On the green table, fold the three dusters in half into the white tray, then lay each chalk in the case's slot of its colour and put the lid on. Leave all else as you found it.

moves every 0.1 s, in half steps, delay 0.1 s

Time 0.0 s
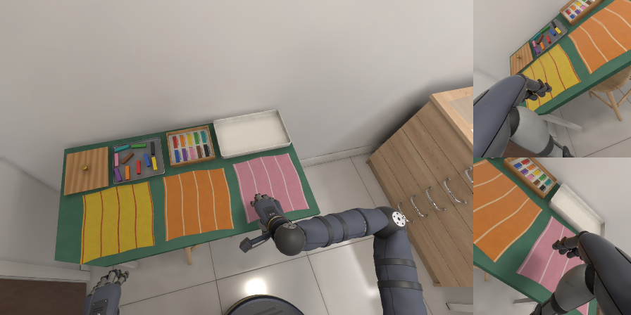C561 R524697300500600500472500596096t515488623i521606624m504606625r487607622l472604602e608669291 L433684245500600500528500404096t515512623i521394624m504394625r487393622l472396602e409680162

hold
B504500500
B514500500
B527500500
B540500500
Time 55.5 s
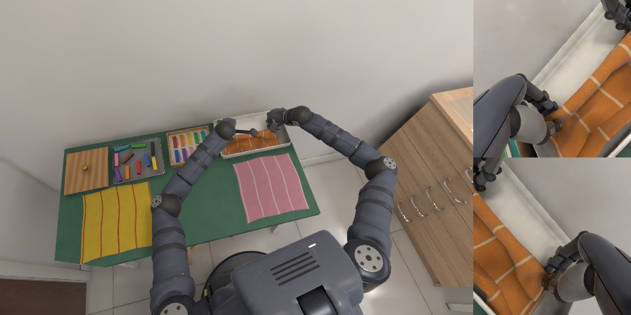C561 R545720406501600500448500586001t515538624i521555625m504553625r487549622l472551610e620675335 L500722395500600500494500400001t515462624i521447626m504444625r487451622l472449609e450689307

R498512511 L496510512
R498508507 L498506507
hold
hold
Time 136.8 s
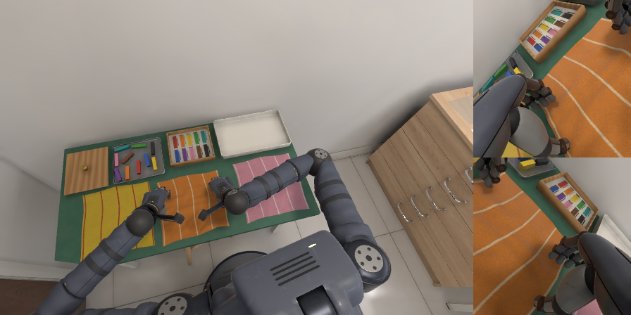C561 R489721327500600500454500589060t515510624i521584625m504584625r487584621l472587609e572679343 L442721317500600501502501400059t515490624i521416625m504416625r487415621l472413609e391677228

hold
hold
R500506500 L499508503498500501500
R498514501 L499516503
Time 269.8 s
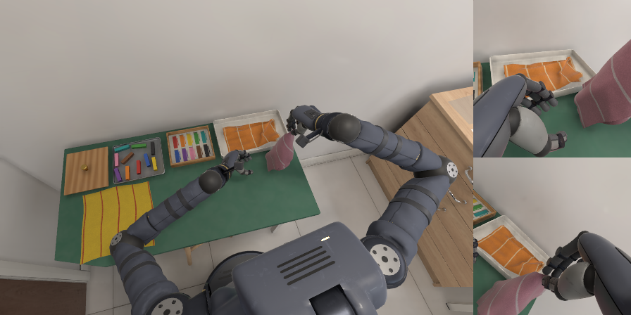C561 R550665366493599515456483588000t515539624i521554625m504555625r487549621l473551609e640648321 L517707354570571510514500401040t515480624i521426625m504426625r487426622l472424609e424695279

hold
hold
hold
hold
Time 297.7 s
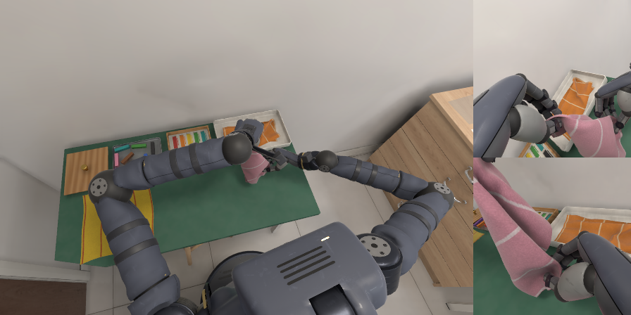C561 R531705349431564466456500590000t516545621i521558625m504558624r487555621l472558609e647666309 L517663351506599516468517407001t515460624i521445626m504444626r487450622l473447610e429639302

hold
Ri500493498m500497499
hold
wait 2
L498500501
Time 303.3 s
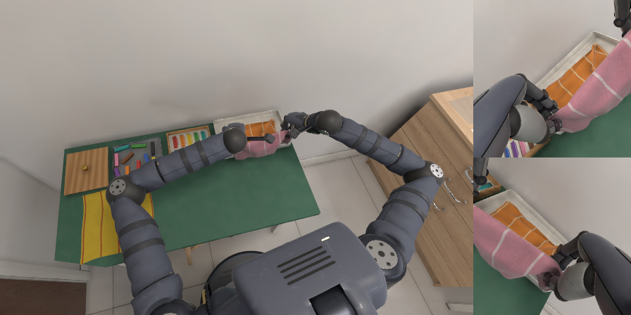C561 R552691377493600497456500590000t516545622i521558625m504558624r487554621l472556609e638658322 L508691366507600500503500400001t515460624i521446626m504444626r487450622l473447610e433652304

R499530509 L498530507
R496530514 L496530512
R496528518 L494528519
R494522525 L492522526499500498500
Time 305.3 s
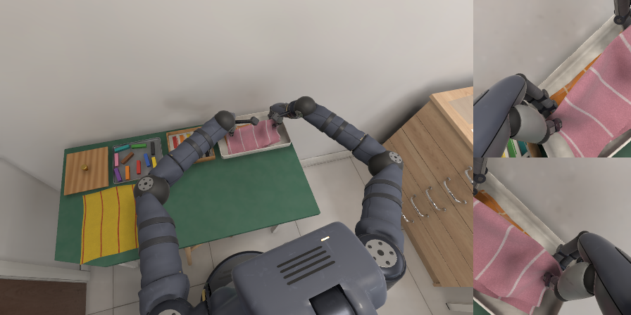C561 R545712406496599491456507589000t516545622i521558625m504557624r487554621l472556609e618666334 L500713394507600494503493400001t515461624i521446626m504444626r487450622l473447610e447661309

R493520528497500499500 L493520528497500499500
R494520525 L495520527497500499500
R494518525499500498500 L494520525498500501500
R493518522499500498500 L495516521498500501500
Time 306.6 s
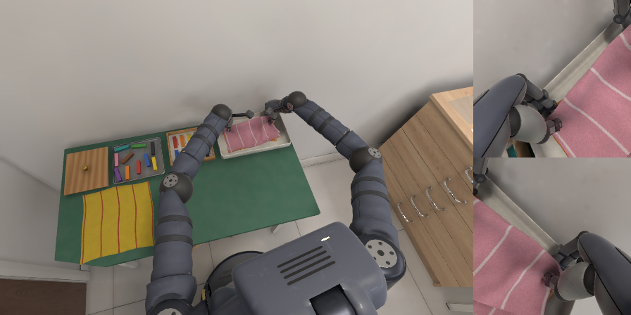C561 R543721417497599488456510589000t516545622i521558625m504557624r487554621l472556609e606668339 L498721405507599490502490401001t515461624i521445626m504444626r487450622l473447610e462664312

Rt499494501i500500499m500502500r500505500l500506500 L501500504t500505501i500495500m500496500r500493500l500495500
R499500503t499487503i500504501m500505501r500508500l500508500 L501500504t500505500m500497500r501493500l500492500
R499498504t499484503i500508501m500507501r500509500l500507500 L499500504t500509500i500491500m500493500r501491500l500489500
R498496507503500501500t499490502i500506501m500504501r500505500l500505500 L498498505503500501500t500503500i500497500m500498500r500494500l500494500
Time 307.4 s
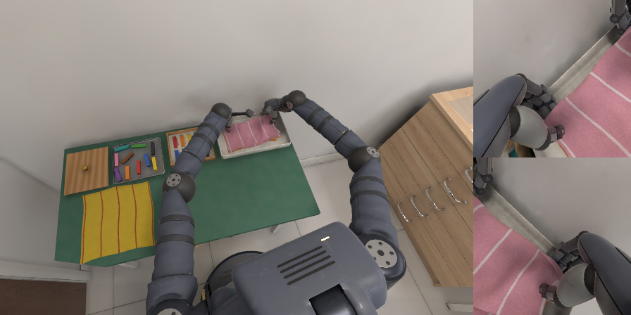C561 R542720419497599489456508589024t515527624i521566626m504566625r487567621l472569609e605668339 L497721407507599491502491400022t515472625i521434625m504435625r488435622l473433610e464663313

R499484504503500501500 L498484505504498501500
R499480504505500502500 L499480504504500501500r500499500
R499474504505500502500 L498474505504500501500
R499468504505500502500 L497468503504500501500
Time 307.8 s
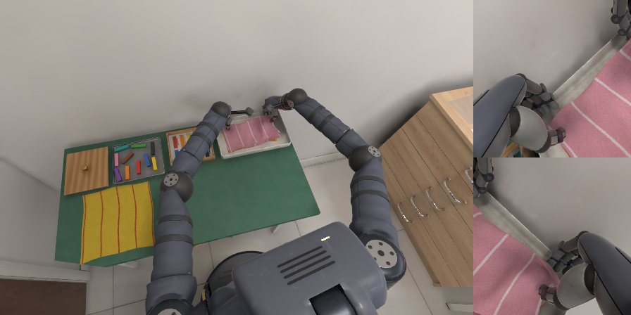C561 R542717420496600492456505590027t515526624i521568626m504568626r487569621l472570609e606667339 L497717408507600495503494400028t515475625i521432626m504432626r488432622l473430610e462662313

R503460501505502502500 L497462499506500500500
R505454496505502502500 L495454493508500499500e461478499
R509448489505500502500 L497448486
R511450483 L497450480
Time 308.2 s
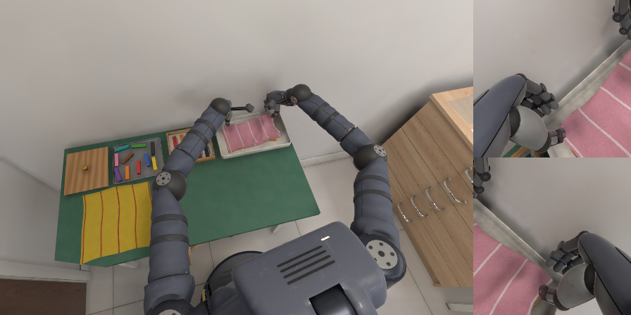C561 R543709420494600496456501590028t515526624i521568626m504568626r487569621l472570609e608664339 L496709409507600500503499400028t515475625i521432626m504432626r488431622l473430610e457659312

R509468489 L499468485
L501490496
hold
hold
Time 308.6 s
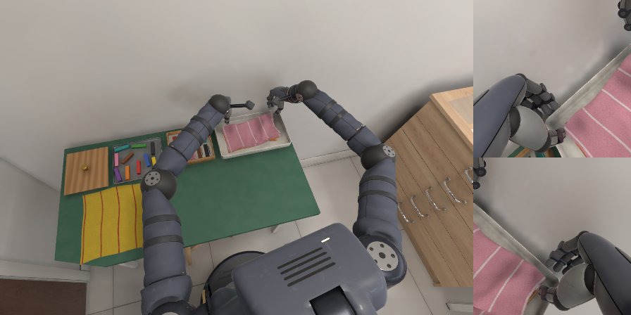C561 R544702418493600497456499590028t515526624i521568626m504568626r487569621l472570609e612662338 L496702406507600500503500400028t515475625i521432626m504432626r488431622l473430610e452656312

R491500493 L492500494
R484498484500502500500t500499500i500501500l500501500 L483498489500502500500i500499500m500499500r500499500l500499500
R472498476497504499500 L471498485498506501500
R464498468497506497500i500501500m500501500r500501500l500502500 L462498482498508501500t500501500i500499500m500498500r500499500l500498500
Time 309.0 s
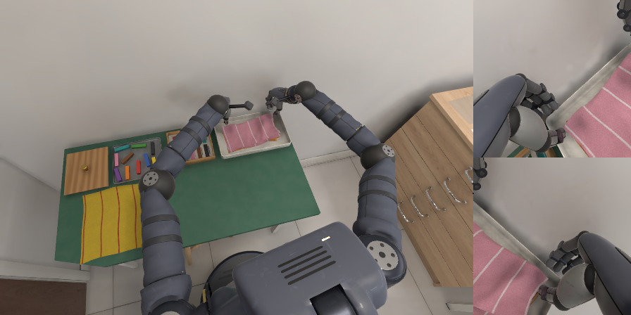C561 R543702417493600497457500590028t515525624i521568626m504568626r487569621l472571609e612662338 L494702405507600500502500400028t515475625i521432626m504432626r488431622l473429610e450656311

R452498460497508499500t500499500 L451500475499508503500m500499500r500499500
R446498453497510499500t500498500i500501500m500502500r500502500 L443498469497510503500t500502500i500499500m500499500r500499500e440498474
R441496446497510497500 L437498465496512501500r500499500e437496471
R438496443497508497500i500502500m500502500l501502500 L432498464496512501500i500498500m500498500r500498500l500499500
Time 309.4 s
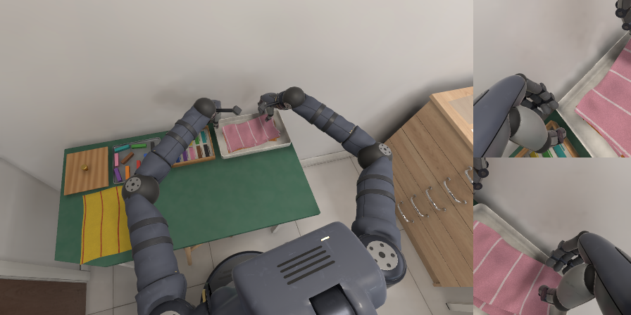C561 R533701408494600495462502593030t515524624i521569626m504570626r487570621l472572609e609662339 L484702400505600498496498400030t515476625i521431626m504430626r488430622l473428610e439656307

R437498446497508497500 L432498464496512501500m500499500
R437498446497510497500t500498500i500502500r500501500l500502500 L435498465496512501500t501502500m500498500l500498500
R436498444497510497500 L434498464497512503500i500499500
R436498444497510497500i500501500m500501500r500502500l500501500 L434498464497512503500t500502500i500499500r500499500l500498500
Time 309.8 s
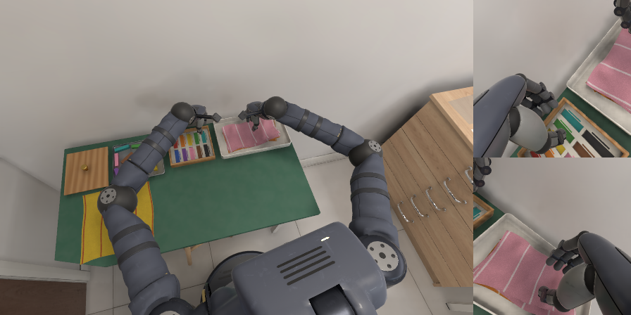C561 R519701396496600494469505595033t515523624i521571626m504571626r487571621l473574609e602661342 L469701392504600495487496401033t515477625i521429626m504429626r488428622l472427610e425657299

R436498444497510497500 L432498464496512501500i500499500
R439498445497510497500t501498500i500501500m500502500r500502500l500501500 L432498464496512501500t500501500i500498500m500499500r500498500e457494462
R439498445497510497500l500501500 L432498464497512503500t500501500i500499500l500499500
R436496444497510499500i500502500m500502500l500502500 L435498465497512503500t500502500i500498500m500498500r500498500l500498500
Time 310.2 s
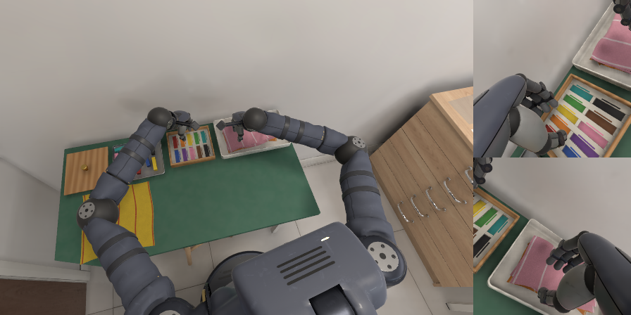C561 R505701383498600492477508597036t515521624i521572626m504573626r487573622l473575609e590661344 L454701383501600493478493403037t515479625i521427626m504427626r488427622l472425610e415657291

R436496444497508499500t500499500 L434498464496512501500i500499500
R439498445497508497500t500499500i500502500r500501500l500502500 L434496464496512501500t500502500i500499500m500498500
R439498445497510497500t500499500l500501500 L434498464497512503500i500499500
R437498446497510497500t500498500m500501500r500502500l500501500e427500491 L435500465497510503500r500499500l500499500
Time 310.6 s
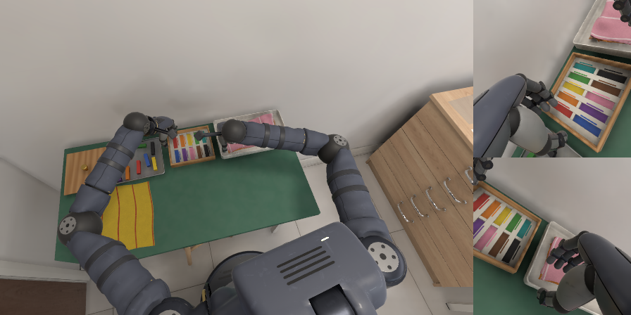C561 R491700371499599490484510598040t515520624i521574626m504575626r487574622l472577609e576660345 L439700375499600491469491405040t515481625i521426626m504425626r488425622l472423610e407657282

R439498447497510497500e428506487 L438498467496510501500t500501500i500499500
R444498449497508499500i500501500m500501500l500501500e436500486 L440498468496510501500t500501500i500499500m500499500r500499500l500498500
R453498457497506499500e443484488 L450498473497510503500r500499500
R463498466497506499500e454474490 L461498480497508503500
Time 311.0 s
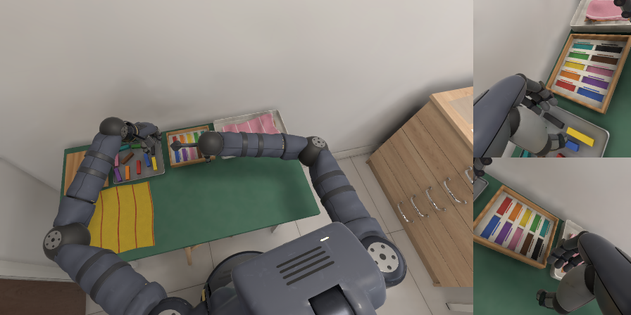C561 R477700359500599488492512599042t515518624i521575626m504575626r487576622l472578609e560660342 L425700368496599489461488409042t515482625i521425626m504424626r487424622l472422610e402657274

R475498477e470480493 L472498486
R485498486500502500500 L482500491498502501500
R492500494500502500500 L492500494500502500500
hold
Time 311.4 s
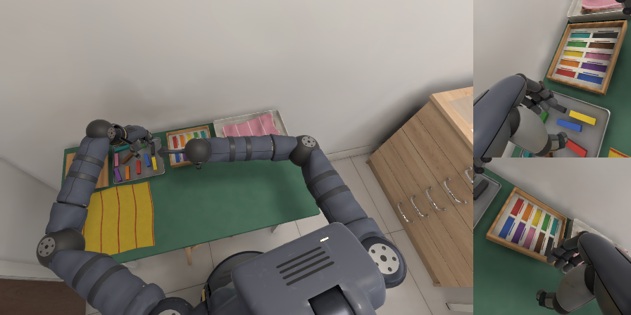C561 R471699353500599487495513599043t515518624i521576626m504576626r487576622l472578609e553656341 L418700364494599488458486410043t515482625i521424626m504424626r487423622l472421610e401657272

hold
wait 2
B500500501
B500500508
B500500522
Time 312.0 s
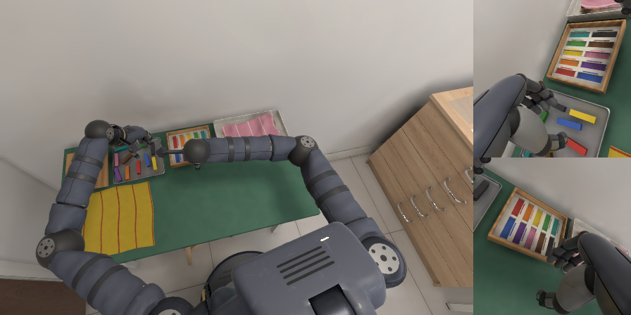C561 R471699353500599486495514599043t515518624i521576626m504576626r487576622l472578609e553656340 L418700364494599488457487411043t515482625i521424626m504424626r487423622l472421610e400657271

B500500538
R496500495 L494500496 B500500551
B500500561
R497498497 B500500567
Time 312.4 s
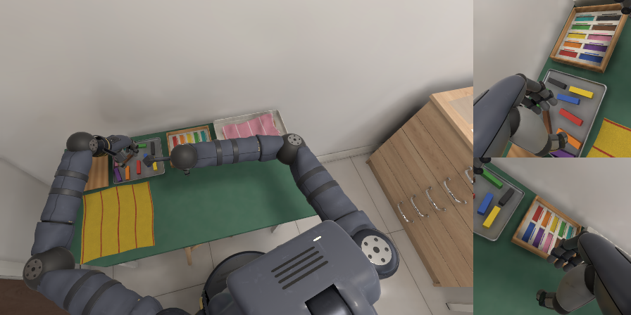C561 R458699346501599486485514598043t515518624i521576626m504576626r487576622l472578609e541656342 L405700351495599487467486407043t515482625i521424626m504424626r487423622l472421610e397657257

B500500569
B500500569
B500500564
B500500556
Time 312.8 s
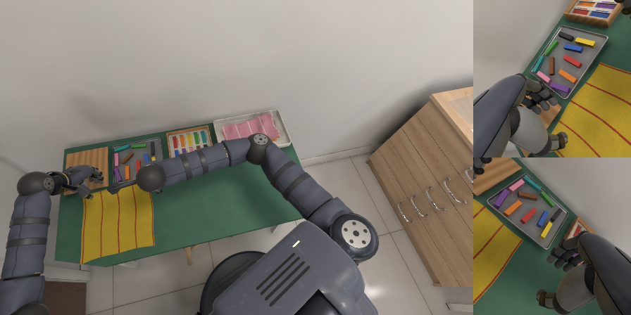C561 R435699328504599487465514593043t515518624i521576626m504576626r487576622l472578609e517656341 L382700322498599487487487402043t515482625i521424626m504424626r487423622l472421610e394657228

R503500501 B500500545
R503500503 B500500531
L503498503 B500500516
R504500505 L504498505
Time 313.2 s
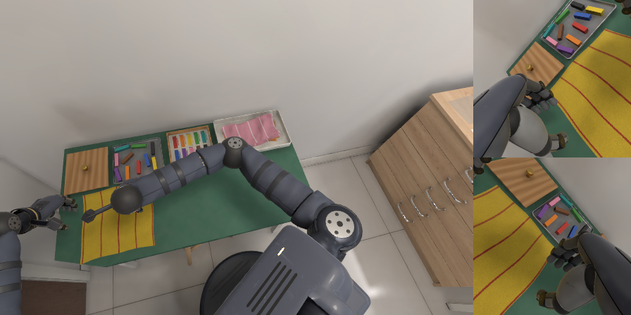C561 R422699313506599488452513587043t515518624i521576626m504576626r487576622l472578609e502656338 L370700300500599487501487401043t515482625i521424626m504424626r487423622l472421610e396657209

hold
L501500502
hold
hold
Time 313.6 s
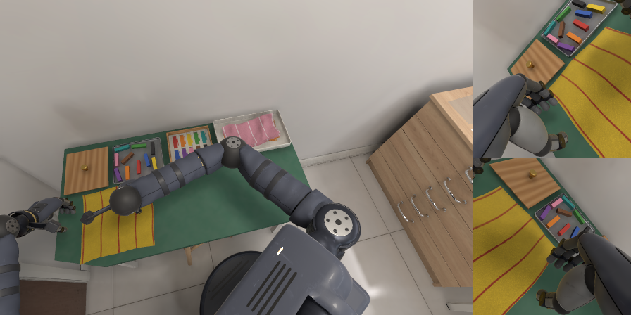C561 R422699313506599488451514586043t515518624i521576626m504576626r487576622l472578609e501656338 L370700299500599487502487401043t515482625i521424626m504424626r487423622l472421610e396657208

hold
hold
R501508502 L501508502
R503518501 L501516502
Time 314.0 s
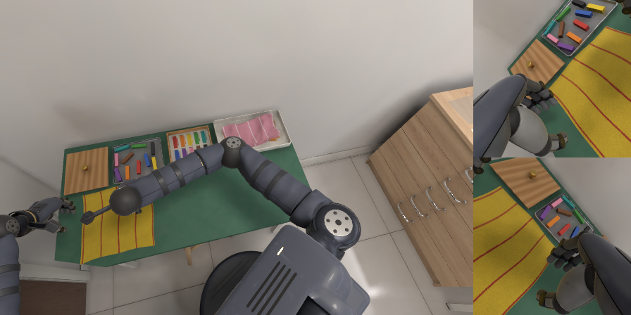C561 R422699313506599488451513586043t515518624i521576626m504576626r487576622l472578609e501656338 L370700299500599487502487401043t515482625i521424626m504424626r487423622l472421610e396657208

R503528501 L501528502
R503536501 L503536501
R503548503502502499500 L503546503
R503556503 L501554504503502501500
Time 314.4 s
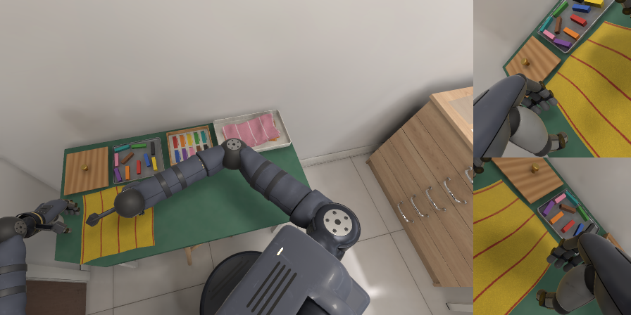C561 R423706313506599488452513587043t515518624i521576626m504576626r487576622l472578609e502659339 L371707300501599487502487401043t515482625i521424626m504424626r487423622l472421610e396659208

R503558503 L501556504
R503556503 L501554504
R503548503501500502500 L503546503
R503538503 L503538503
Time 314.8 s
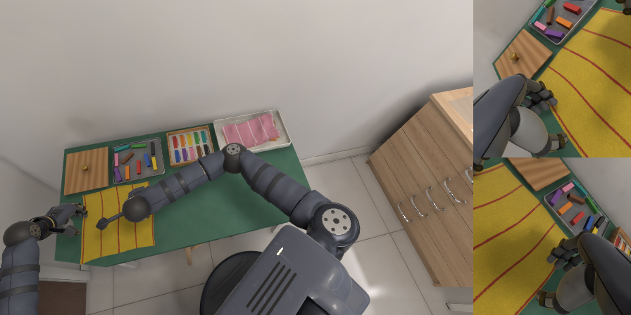C561 R423719314506599489452513587043t515518624i521576626m504576626r487576622l472578609e503665338 L371719300500599487501487401043t515482625i521424626m504424626r487423622l472421610e397665209

R503528501 L503528501
R501518502502502499500 L501518502
R501510502 L500508500502500499500
R502504499500500500500 L500502500
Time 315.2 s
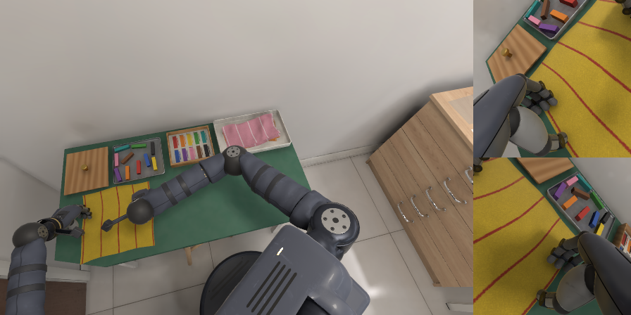C561 R424725315506599490453512587043t515518624i521576626m504576626r487576622l472578609e503668338 L371725301500599488501488401043t515482625i521424626m504424626r487423622l472421610e398668210

hold
R500498500
hold
R499502498 L500502500
R499504498 L501506497
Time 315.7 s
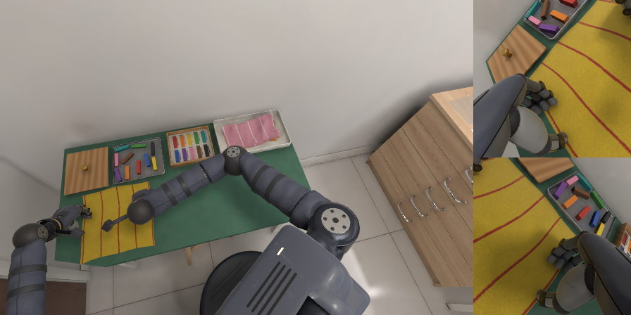C561 R424725315506599489453512587043t515518624i521576626m504576626r487576622l472578609e504668338 L371725301500599488501488401043t515482625i521424626m504424626r487423622l472421610e398668209

R499506498 L501506497
R500506500e501510497 L500506500
R500504500
R500506500m500501500 L500506500
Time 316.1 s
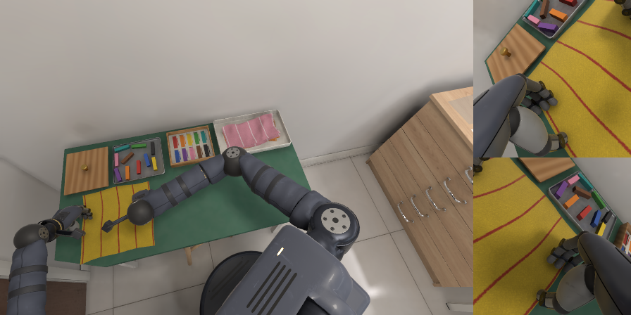C561 R423726314506599490453512587043t515518624i521576626m504576626r487576622l472578609e503669337 L371726301500599489501489401043t515482625i521424626m504424625r487423622l472421610e398668209

R501506497 L501506496
R502506493 L502506493i500499500m500499500
R503506490 L501506491
R502506489i500500499m501500500 L502506489
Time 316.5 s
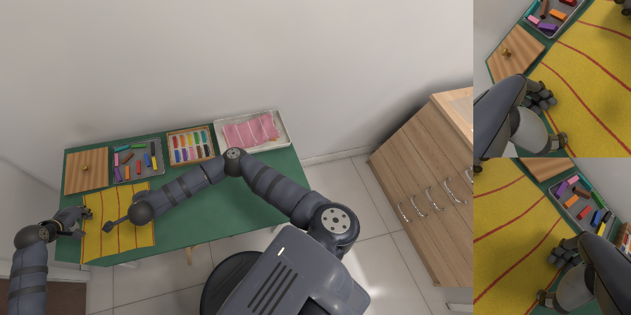C561 R423726314505599490453511588044t515518624i521577626m504576625r487576622l472578609e503670337 L371726301500599489501489401044t515482625i521424626m504423625r487423622l472421610e398669209

R504506486 L502506489m501501500e497492492
R503506484i500498499 L502506489m501502500
R504506486i500499500m501497500 L504506486
R504506486m500496500 L504506486i500503500
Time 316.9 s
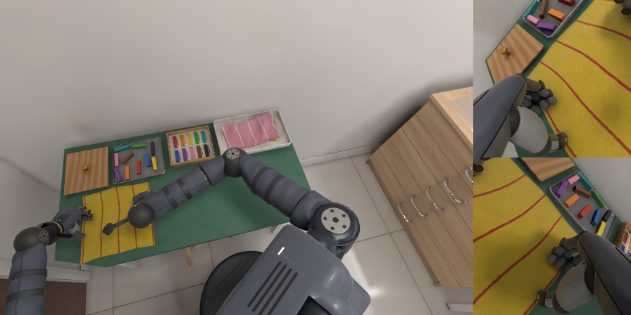C561 R424726313505599490453511588045t515518624i521576625m504579625r487576622l472578609e503670337 L372726299500599489501489401045t515482625i521422626m504423625r487423622l472421610e398667207

R502506487i500500501m500495500 L502506489m500502500
R502506487m500494500 L502506489i500505500
R502506489 L502506489i500505499
R503506490m501494500 L501506491i500505499
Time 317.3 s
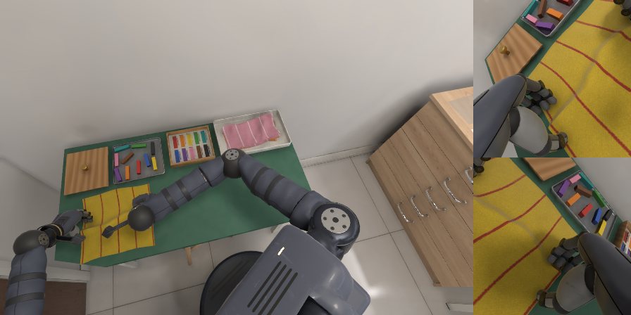C561 R424726311505599490453511588045t515518624i521577626m504579625r487576622l472578609e503670336 L372726297500599489501489401044t515482625i521421626m505424625r487423622l472421610e398667205

R503504490 L500506494i500505499
Rm500497499 Li500501500m499501499
Ri500497499 Li500498501
R501506497m499499499 Lm499502500
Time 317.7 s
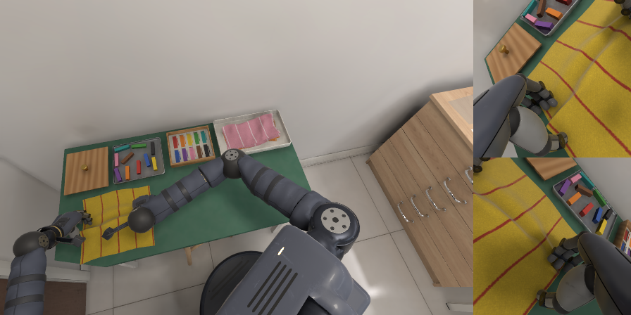C561 R425726310505599490453511587043t515518624i521578626m505574625r487576622l472578609e502670336 L372726296500599489501489401042t515482625i521426625m504423625r487423622l472421610e398667204

Ri501496499
Rm500501500 Li500498500
Ri501496500 Li500498500
Rm500502501 Li500497500
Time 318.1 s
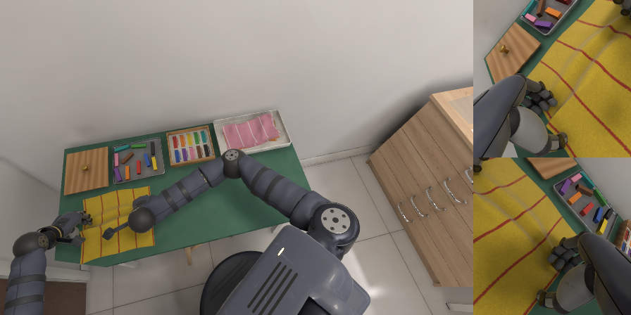C561 R425726310505599490453511587042t515518624i521577625m504574624r487576622l472578609e502670336 L372726296500599489501489401042t515482625i521425625m503425625r487423622l472421610e398667204

Lm501500500
Ri500496501m500502501
R499504498 L499504498i500497500
Rm500503500 L499502498500500500500
R500506500 L500500500502500499500t500498499i500499500r500504500l500504500
R500506500i499497499 L501498502504500499500t501494499i500503500m500501500r500506500l500506500
